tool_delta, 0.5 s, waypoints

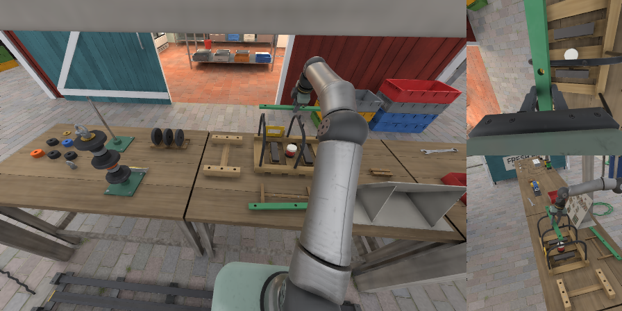R 311 416 745, 3 93 37, -8 37 -93, 29. Base. Camera 1554, 0 72 70, 100 0 0

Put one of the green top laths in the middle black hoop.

R501502525501502502471 B500500500
